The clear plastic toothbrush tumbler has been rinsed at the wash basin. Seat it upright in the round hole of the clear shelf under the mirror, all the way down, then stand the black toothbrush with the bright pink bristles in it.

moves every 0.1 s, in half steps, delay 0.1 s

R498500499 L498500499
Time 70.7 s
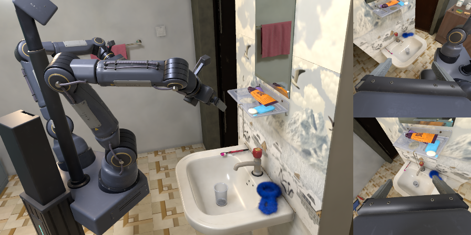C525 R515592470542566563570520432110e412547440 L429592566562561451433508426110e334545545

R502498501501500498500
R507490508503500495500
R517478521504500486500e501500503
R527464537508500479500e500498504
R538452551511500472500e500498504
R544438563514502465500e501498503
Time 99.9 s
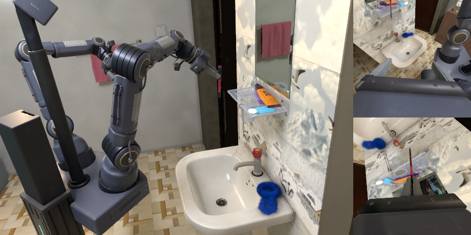C525 R532587524572569508514474595005e458546448 L429592566562561451433508426110e334546545

R558460476453456491500
R570480482453458491500
R578492488455460492500
R570500491463466494500
R553500492471474495500
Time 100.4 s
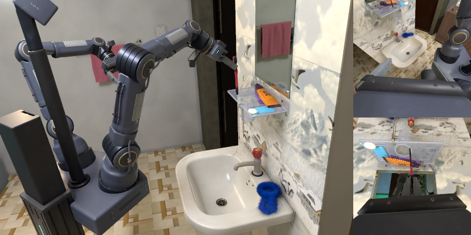C525 R549580520573567508478513597005e461547450 L430592566562561451433508426110e334546545

R527498495484486497500
R508498497
hold
hold
hold
R496518498
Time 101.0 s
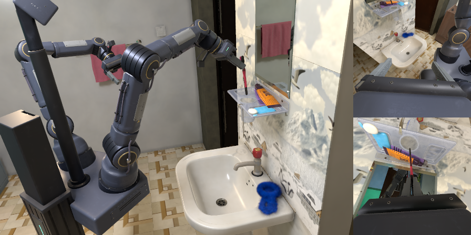C525 R554580519574567508470523593005e464548452 L429592566562561451433508426110e334546545

R497538496
R500556496
R501562494
R498568495
R498568495
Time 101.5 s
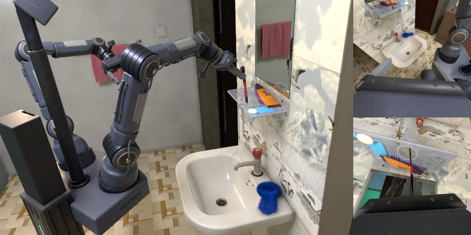C525 R554592518574567508470523593005e464548451 L430592566562561451433508426110e334546545

R497556496
R496544498
R497534501
R497526501500500500540
R497514501500500500540
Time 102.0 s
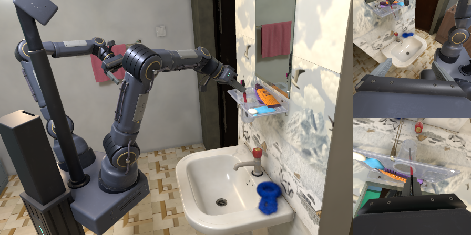C525 R554605518574567508470523593005e465549452 L430592566562561451433508426110e334546545

R496504500500500500540
R498498499500500500540
R498498499500500500527
hold
hold
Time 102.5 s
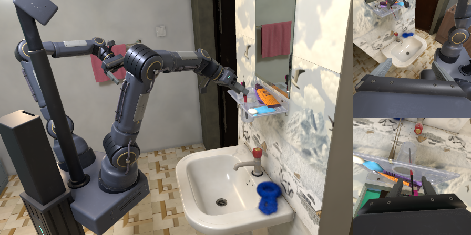C525 R554606519574567508470523593050e466549452 L430592566562561451433508426110e334546545

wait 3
R482482496
R463466494500500500510
R445450494
R435442492500500500536
R426434492
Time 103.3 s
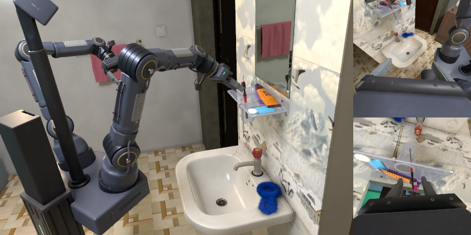C525 R548601518574567508470523593050e461547450 L430592566562561451433508426110e334546545

R425432489500500500540
R437444493500500500538
R454460494
R475478497
hold
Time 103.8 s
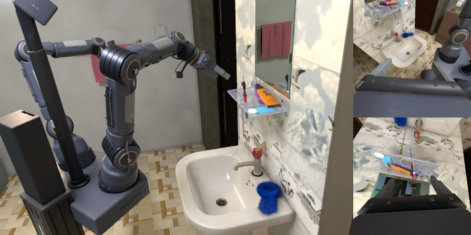C525 R532586516574567508470523593100e451546443 L429592566562561451433508426110e334546545

hold
hold
hold
hold
hold
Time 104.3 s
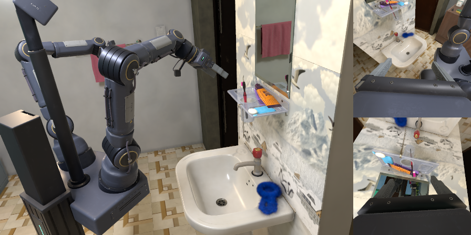C525 R531585516574567508470523593100e450546443 L430592566562561451433508426110e334546545

hold
hold
hold
hold
hold
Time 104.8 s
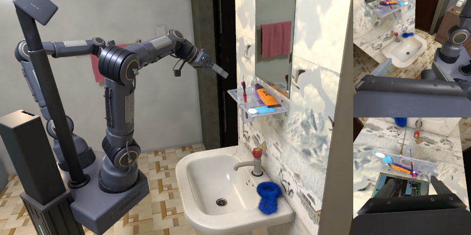C525 R531585516574567508470523593100e450546443 L430592566562561451433508426110e334546545

done
